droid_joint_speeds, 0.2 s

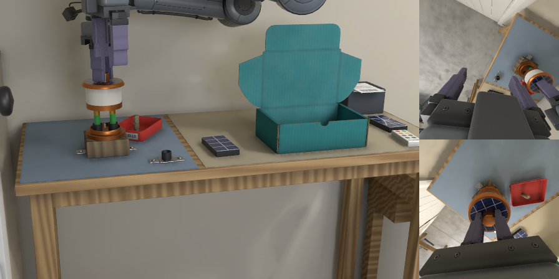R joints 20 -8 12 86 -40 -109 -104, 527 -217 183, 0 0 -100, -72 -69 0, 27. L joints 37 -16 -22 68 6 -108 21, 576 -11 265, 0 0 -100, 0 -100 0, 94. Torso joints 771. Base. Camera 928 1044 453, -45 -84 -31, -88 47 1

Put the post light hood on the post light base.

[-0.06, 0.16, -0.15, -0.25, 0.00, 0.33, 0.13, 0.98, 0.00, 0.00, 0.00, 0.00, 0.00, 0.00, 0.00, 0.00, 0.000, 0.000, 0.000, 0.00]
